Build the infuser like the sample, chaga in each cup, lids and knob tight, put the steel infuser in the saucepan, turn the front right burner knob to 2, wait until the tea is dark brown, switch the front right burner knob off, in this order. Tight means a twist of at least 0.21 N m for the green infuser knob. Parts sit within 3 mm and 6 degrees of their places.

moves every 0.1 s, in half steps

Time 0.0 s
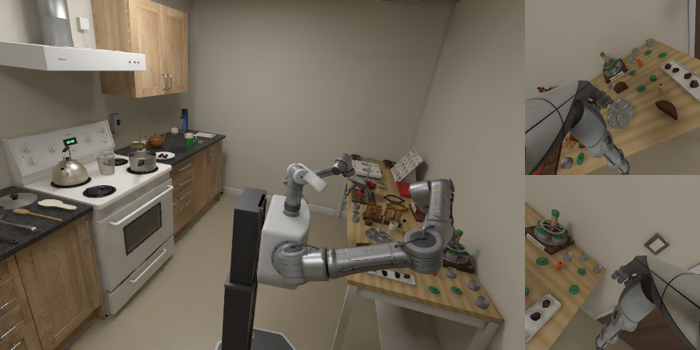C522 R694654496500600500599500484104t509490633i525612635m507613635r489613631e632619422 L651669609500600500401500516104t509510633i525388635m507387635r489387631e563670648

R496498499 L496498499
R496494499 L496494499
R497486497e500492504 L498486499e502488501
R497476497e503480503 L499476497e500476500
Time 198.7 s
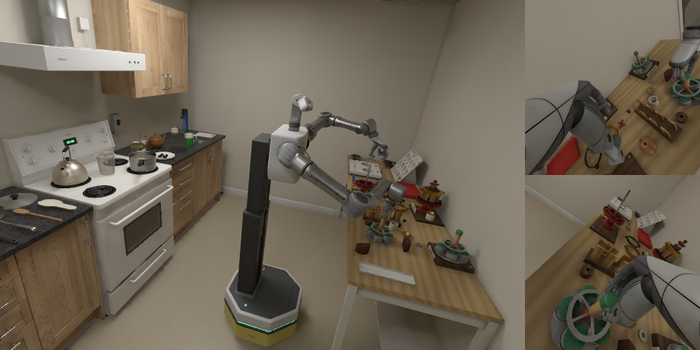C522 R702695615500600499547501588024t515528634i526568635m507569635r489547560e623644540 L708634700500600500416500554026t515479622i517420624m507453580r489456571e625590777

R498498499501568498500t500517495
R497498497501570498500t500517495
R499498496500570500500t500517495
R499498496500568500500t500517496
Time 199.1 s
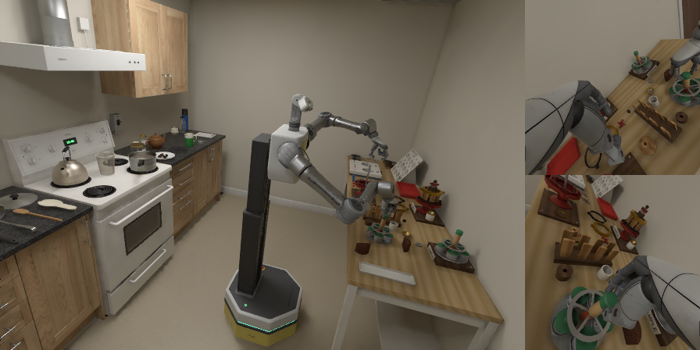C522 R703695615500600500585500553024t515528634i526568635m507569635r489547560e618653539 L708634700500600500416500554026t515479622i517420624m507453580r489456571e625590777

R498498499499568498500t500517496
R497498497499570498500t500517496
R497498497498570501500t500517496e504528551
R497498497498570501500t500517496
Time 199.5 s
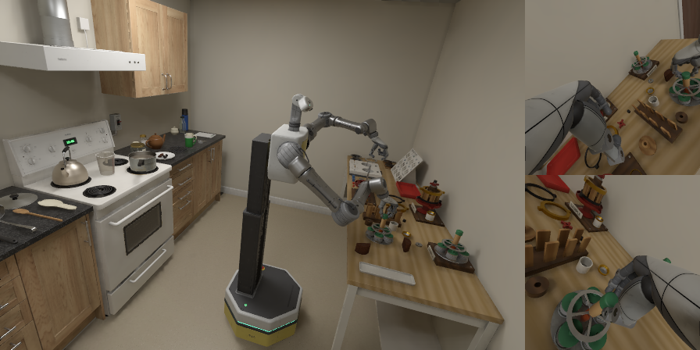C522 R703695614500600500600500504024t515529634i526568635m507569635r489547560e616661548 L708634700500600500416500554026t515479622i517420624m507453580r489456571e625590777

R497500497498570501500t500517496
R495500497498568501500t500517495
R495498497498570501500t500517495e516508570
R495500497498570501500t500517495
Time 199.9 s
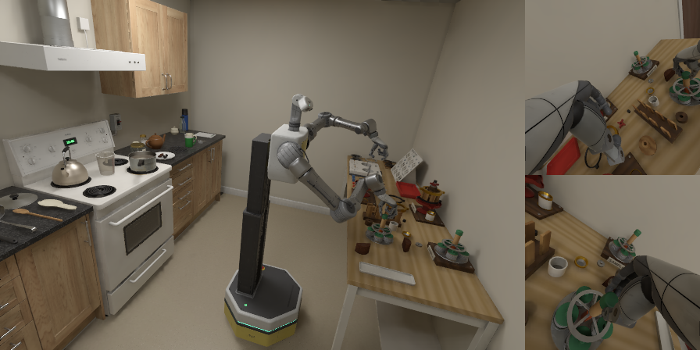C522 R703695614501600501589500454024t515529634i526569635m507569635r489547560e618665561 L708634700500600500416500554026t515479622i517420624m507453580r489456571e625590777

R495500497498568501500t500517496
R495498497498552501500t500517496
Rt500517496
R495498497499506502500t500517495
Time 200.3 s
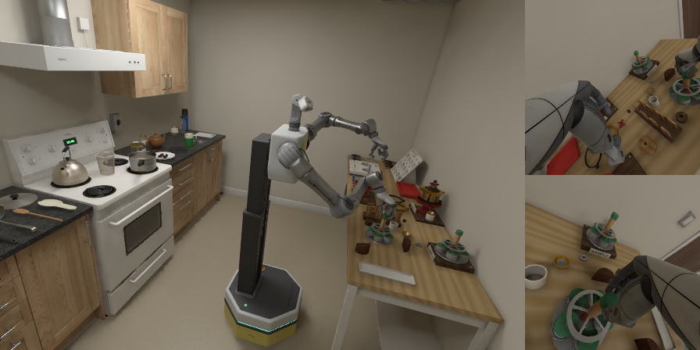C522 R703695614501600500571499430024t515529634i526569635m507569635r489547560e620666573 L708634700500600500416500554026t515479622i517420624m507453580r489456571e625590777

Rt500517495
Rt500517495
Rt500516496i498493498
Rt500508498i499497499m500496498 Lt500496500i500504500
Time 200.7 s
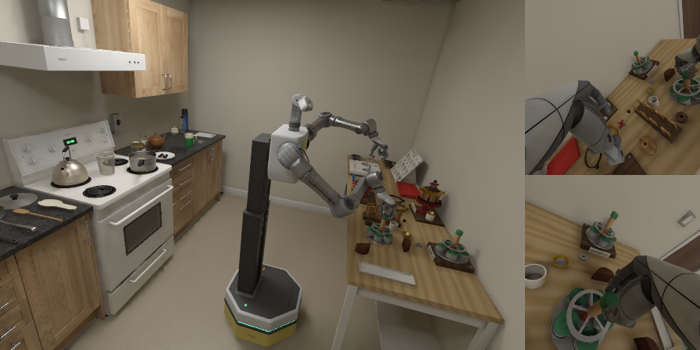C522 R702695614500600500571500429024t515529634i526569635m507569635r489547560e620666573 L708634700500600500416500554026t515479622i517420624m507453580r489456571e625590777

Rt500499500i501500500m500499500 Lt501495500i501505500
Ri501500500m500501500 Li501505500
Rt500499500i500501500 Lt501496500i501505500
Rm500501500 Lt501496500i500505500
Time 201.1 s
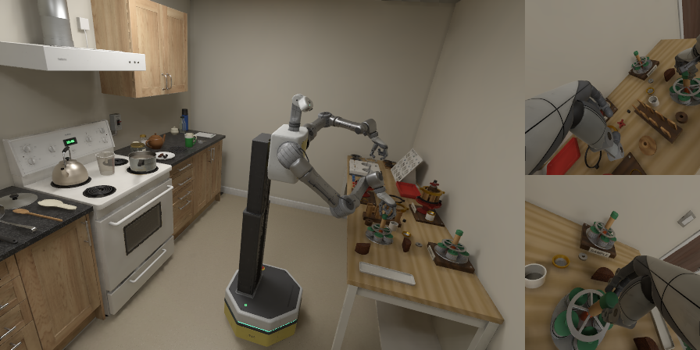C522 R702695614500600500571500429028t515527634i527570635m507571635r489547560e620666573 L708634700500600500416500554018t516474622i518426624m507453580r489456571e625590777

Rt500499500i499501500m500501500 Lt501496500i500505500
Rt499495500i499506500m500506500r500499501 Lt500496500i500505500
Rt499494500i499510500m500509500r500498505 Lt501496500i501505500
Rt499496500i500507500m499506500r500499506 Lt501496500i501505500
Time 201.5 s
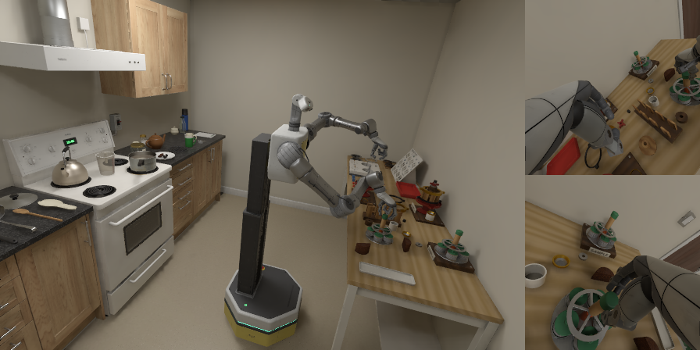C522 R702695614500600500571500430038t514523634i526577636m508577635r489546562e620666573 L708634700500600500416500554010t517468622i518432624m507453580r489456571e625590777

Rt500499500r500499506 Lt501496500i501505500
Rr500499505 Lt500496500i500505500
Ri500499500r500498504 Lt501496500i500505500
Rr500499503 Lt500496500i500505500
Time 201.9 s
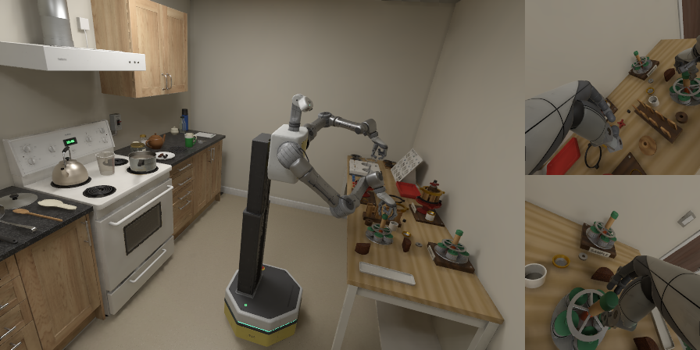C522 R702695614500600500571500430041t514522634i526579636m507579635r489543570e620666573 L708634700500600500416500554000t518463622i519439624m507453580r489456571e625590777

Lt501496501i501505500
Lt501496501i501505500
Lt501495500
Lt501494500
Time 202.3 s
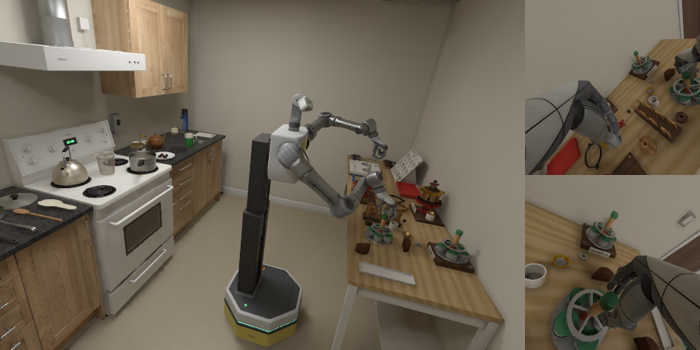C522 R702695614500600500571500430041t514522634i526579635m507579635r489543571e620666573 L708634700500600500416500554000t518458623i520444624m507453580r489456571e625590777

Lt500496499i500504498
Lt501494497i501507496m500500497r500500498
Lt500497498i500504498r500500497
R499498498501486502500 L496512485496498501500i501504498m500500497r500500497
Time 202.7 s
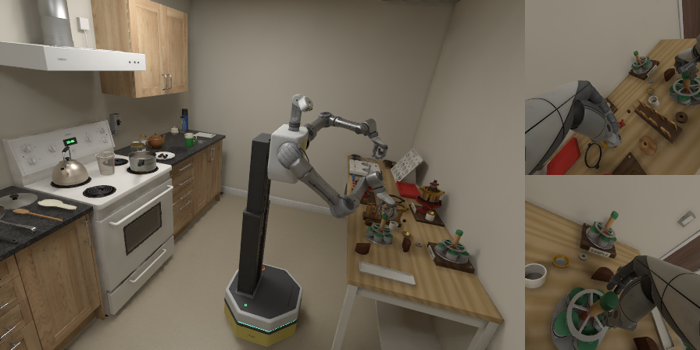C522 R702695614500600500572500431041t514522634i526579635m507579635r489543571e620666573 L708634699500600499415500553000t518457622i520445624m507453577r489456568e625590777

R501498498503464503500e499492461 L494536462490492503500m500500497r500499497e519522493
R501496496506436507500e506472417 L492560440485486504500i501503498m500500497
R499498496506408513500e507458398 L491578424481484505500
R497498497505392517500 L491588417479482506500r500500499
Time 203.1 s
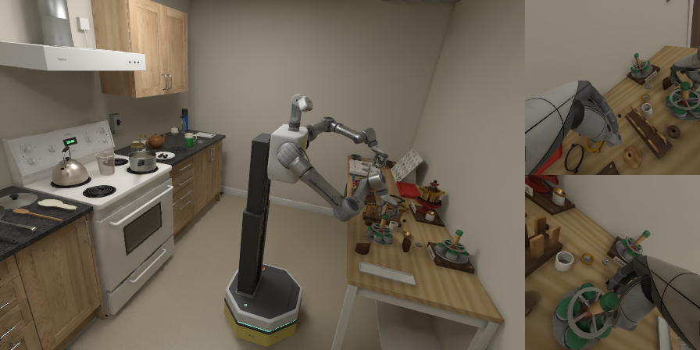C522 R703695614494600500595506468041t514522634i526579635m507579635r489543571e621661558 L707646688497599489411502546000t518457622i520444624m507453574r489455566e630598775

R498496501503390518500 L489588418476480505500i500502499m500500499
R499496504501388518500 L488588420476480505500
R499496504499388517500 L488590420476480505500
R499496502496388514500 L489590418476480505500t501498499
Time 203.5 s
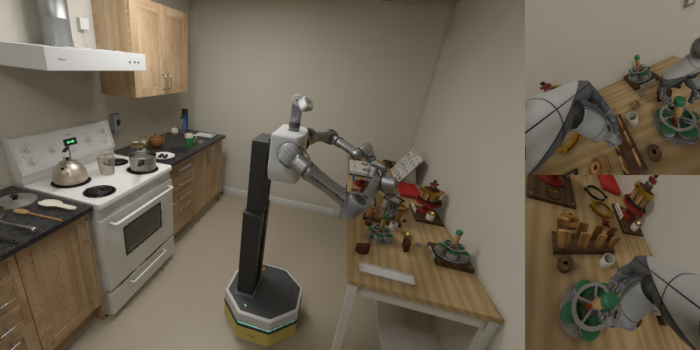C522 R702695614483598486580522557041t514522634i526579635m507579635r489543571e624649548 L706668667496595469405505529000t518457622i520444624m507453574r489456565e637620769

R497496503493390510500 L489590418476480505500
R495496504493388506500 L489590416477480506500
R492496502497388503500 L489590416477480506500
R492496500501388502500 L489590418476480505500
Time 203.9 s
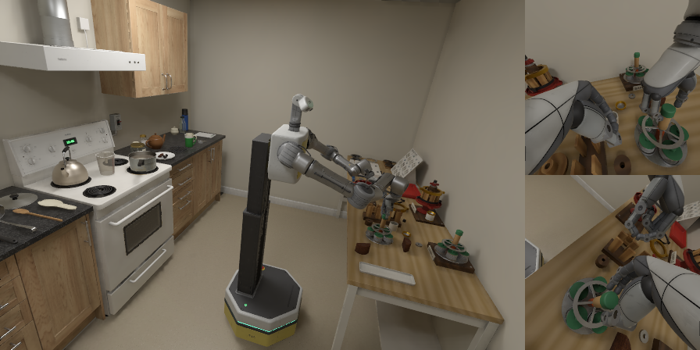C522 R703695614498596472511528595041t514522634i526579635m507579635r489543571e631638553 L704688648496588453401504514000t518457622i520444624m507453574r489456565e639647757

R491496498501388502500 L488590418478480504500
R489496499501388502500 L488592418478480504500e467614418
R491496498501388502500 L491592422478482504500
R491496496498388501500 L490582436482484503500
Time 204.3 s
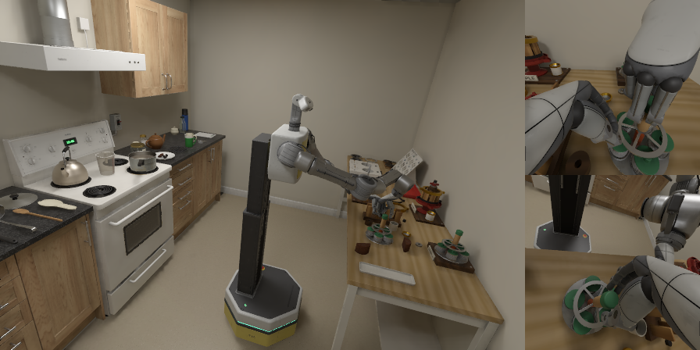C522 R702695614519596480436527572041t514522634i526579635m507579635r489543571e636631564 L702708631500579439400501500000t518457622i520444624m507453574r489456565e632672740

R491498496498390501500 L492566457488490501500
R492498494499388502500 L495546476494494500500
R494496493499388502500 L498528492
R496496495498388501500e510466535 L498518501i501502499
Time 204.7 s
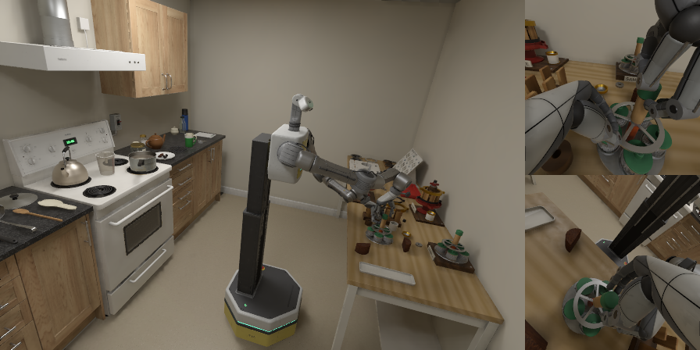C522 R702695614527596500404527500041t514522634i526579635m507579635r489543571e639628574 L702717626502576436400500496000t518457622i520444624m507453574r489456565e625682731

R496498495498388501500 L498512501
R496496493498418501500e505480509 L498512499t500498499
R496498495498464501500 L499516498t501495498i501505496
L500516500t501492497i501509494m500499498r500499498
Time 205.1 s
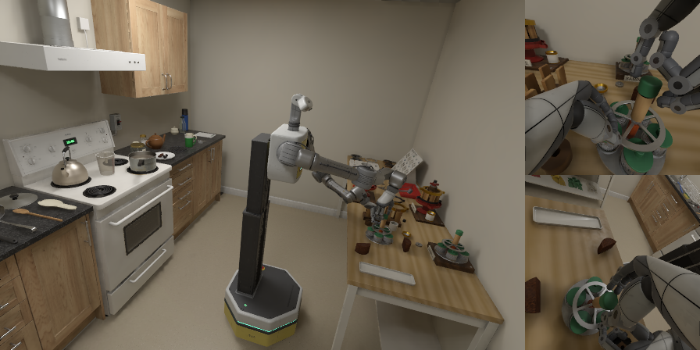C522 R702694613524596512415527455041t514522634i526579635m507579635r489543571e640622575 L701718626503576435400501496000t519456620i521444623m507453573r489456565e624682731

R499502498500500500500 Li501509495m500500497r500499497
Lt501492499m500500497
L500514500m500500497r500499497
Li501509496
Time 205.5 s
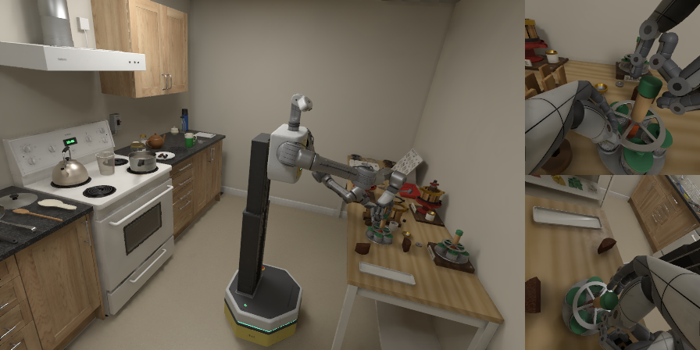C522 R702695613524596512415527455041t514522634i526579635m507579635r489543571e640623576 L702718626503576435400500496000t519455620i521444623m507452569r489454561e624682731

Lm500499498
Lt501491498i501510495
R501500498 Lt501491498
Lt501491498
Lt501491498
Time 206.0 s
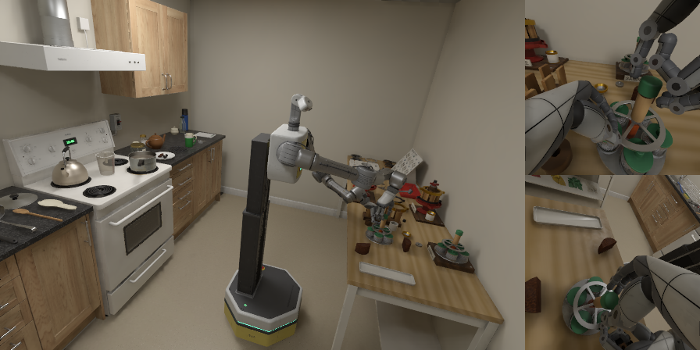C522 R702695613524596512414527456041t514522634i526579635m507579635r489543571e640623576 L702717626503576435400500496000t519455620i521445623m507452568r489454561e625682731

Lt501491498
Lt501491498
Rt500502500i500498500m500498500 Lt501491498
Rt501505500i500495500m500495500 Lt501491498
R498500499i500495500m500495500 Lt501491498
Rt501504500i500495500m500495500 Lt501491498
Rt501504500i500495500m500495500 Lt501491498
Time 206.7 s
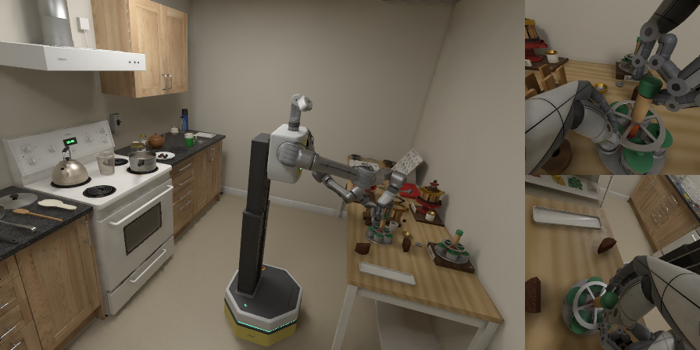C522 R702695613524596512414527456030t515527634i526573636m506573635r489543571e640623576 L702717626503576435400500496000t519455620i521445623m507452568r489454561e625682731

Rt500499500i500495500m500495500 Lt501491498
Rt500501500i500499500m500499500 Lt501491498
Rt501508499i499497499m500497499r500500499 Lt501491498
Rt501515496i499494498m500495497r500500497 Lt501491498
Rt502518495i499492497m500492496 Lt501491498
Rt501517496m500493497r500500497 Lt501491498
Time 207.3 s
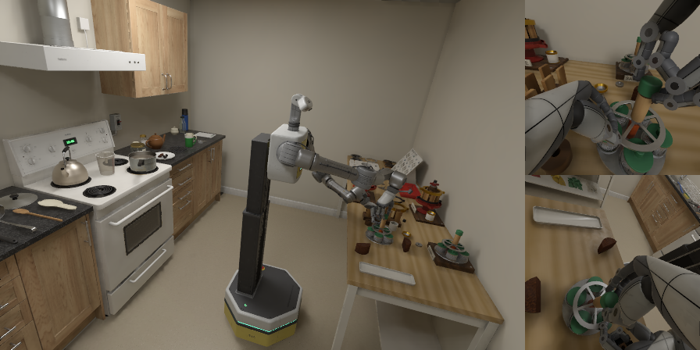C522 R702695613524596512414527456026t515528634i526571635m507571635r489543569e640623576 L702717626503576435400500496000t519455620i521445623m507452568r489454561e625682731

R497498497t501517496i498491498m500492498r500500497 Lt501491498
Rt501517496r500500497 Lt501491498
R496498495t501518495r500500497 Lt501491498
R496500495t501518495r500501497 Lt501491498
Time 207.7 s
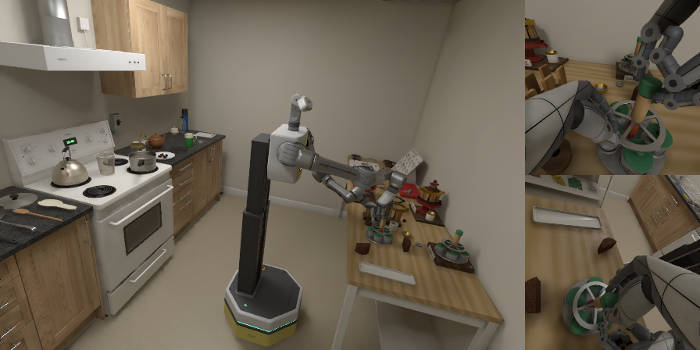C522 R702695613524596512414527456026t515528634i525570635m507570635r489544565e640623575 L702717626503576435400500496000t519455620i521445623m507452568r489454561e625682731

Rt501518495i499492498r500501497 Lt501491498
R496500495500506500500t501518495r500501497 Lt501491498
R495500497500530500500t501518495r500501498 Lt501491498
R496500501500558500500t501519495 Lt501491498
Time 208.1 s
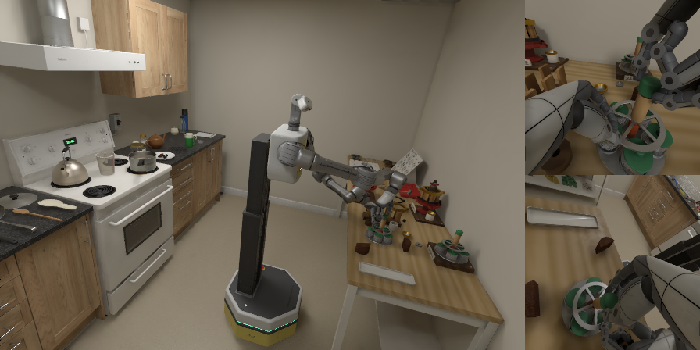C522 R702695613525596509411527464026t515527634i526569635m507569635r489545561e640623575 L702717626503576435400500496000t519455620i521445623m507452568r489454561e625682731

R497500503500586500500t501519495r500502499 Lt501491498
R497500505502606499500t502520495e499508490 Lt501491498
R499500504502614499500t501520495 Lt501491498
R502500506502616499500t501520495 Lt501491498
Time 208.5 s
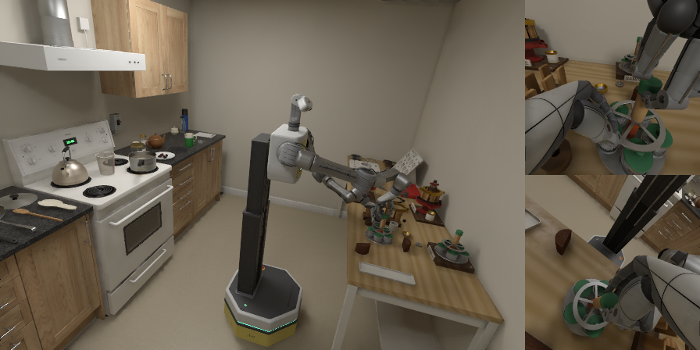C522 R702695614525596490410527533026t515527634i526569635m507569635r489547560e639625573 L702717626503576435400500496000t519455620i521445623m507452568r489454561e625683731

R504500505502614499500t501519495i499493498e490514451 Lt501491498
R505500505501614498500t501519495 Lt501491498
R507500502501614498500t501519495 Lt501491498
R506498500502614499500t501519495 Lt501491498
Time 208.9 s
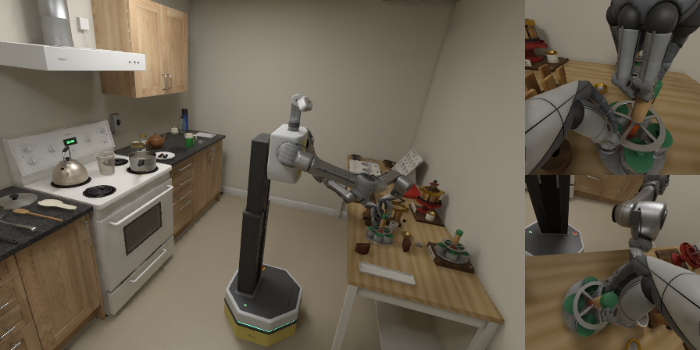C522 R702695614509596474466528590026t515527634i526569635m507570635r489547560e637629561 L702717626503576435400500496000t519455620i521445623m507452568r489454561e625683731

R508498500502614499500t501519495e480514443 Lt501491498i501510495
R508500498501614498500t501519495e479512446 Lt501491498
R507500496501614498500t501519495 Lt501491498
R507500494501614498500t501519495 Lt500491498
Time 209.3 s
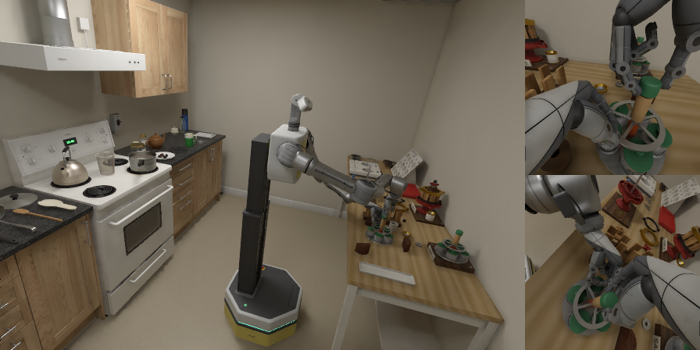C522 R703695614487596476546528584026t515528634i526570635m507570635r489547560e632632550 L702717626503576435400501496000t519455621i520445623m507452568r489454561e625683731

R507500494501614498500t501519495 Lt500491498
R506500492500614500500t501519495 Lt500491498
R504500491500614500500t501518495 Lt500491498
R502500491499614498500t501518495 Lt500491498
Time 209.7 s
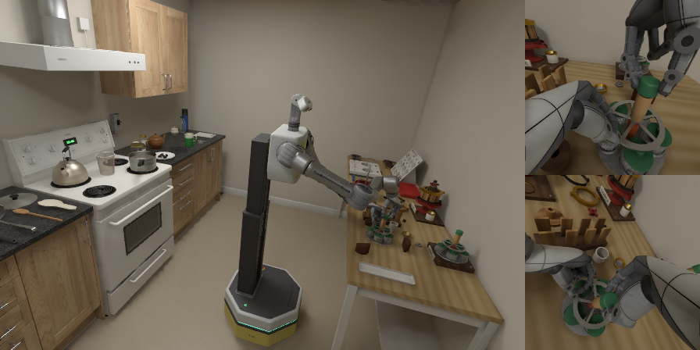C522 R703695613474596492591527530026t515528634i526570636m507570635r489547560e629638548 L702717626503576435400501496000t519455621i520444623m507452568r489454561e625683731

R501500489500612500500t501519495 Lt500491498
R499500488498614501500t501519495e507522546 Lt500491498
R497500488498614501500t501518495e509520556 Lt500491498
R495500491499614502500t501518495e512510559 Lt500491498
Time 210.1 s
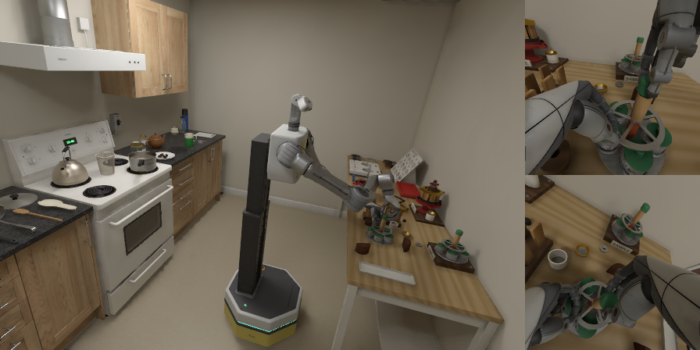C522 R703695613480596517577526442026t515528634i526569635m507569635r489547560e630645556 L702717626503576435400501496000t519455621i520444623m507452568r489454561e625683731

R493500491499614502500t501519495m500494498e524474547 Lt500491498
R492500492499614502500t501519495e535436536 Lt500491498
R490500494499614502500t501519495e537420535 Lt500491498
R490500494499602502500t502519495e533422535 Lt500491498
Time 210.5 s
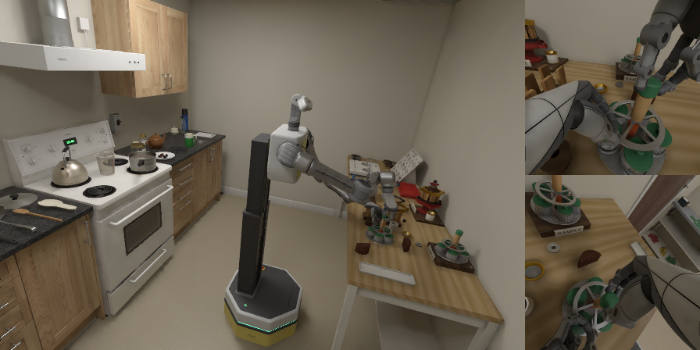C522 R703695613497596527517527405026t515527634i526569635m507569635r489547560e635635564 L702717626503576435400501496000t519455621i520444623m507452568r489454561e625683731

R492498494499562502500t502519495e519450524 Lt500491498
Rt502519495 Lt500492498
Rt502519495 Lt501491497
Rt502519495 Lt501491497
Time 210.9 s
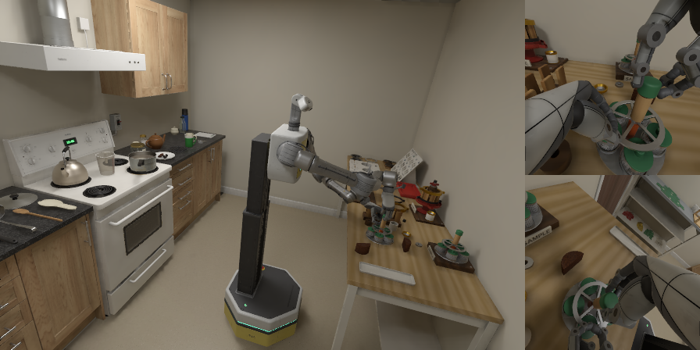C522 R703695613507596525481526405026t515527634i526569635m507569635r489547560e638629567 L702717626503576435400501496000t519455621i520444623m507452568r489454561e625682731

R498500499500500500500t502519495 Lt500491498
Rt502519495m499495498 Lt500491498
R497498497t502520495 Lt500491498
Rt502519495 Lt500491498
